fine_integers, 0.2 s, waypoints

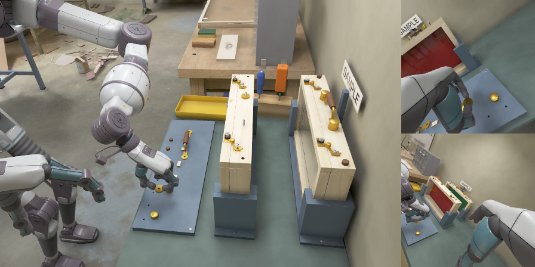R 620 -516 347, 25 15 -96, 84 46 29, 119, tips 21 -14 152, 30 130 154, 6 130 155. L 679 -197 49, 0 0 -100, -100 -1 0, 9, tips 24 -37 133, 27 -76 136, 9 -56 79. Base. Camera 952 -829 783, -16 77 -62, 99 15 -6
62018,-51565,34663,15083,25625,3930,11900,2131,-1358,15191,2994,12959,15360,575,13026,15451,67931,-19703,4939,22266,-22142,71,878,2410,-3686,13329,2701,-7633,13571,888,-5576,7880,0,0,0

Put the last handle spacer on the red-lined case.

61998,-51570,34668,15084,25623,3922,11900,2124,-1353,15192,2996,12954,15362,572,13022,15453,67938,-19337,10139,22268,-22142,3,0,2476,-4241,13093,2784,-7059,13337,890,-5623,7881,10,10,-1
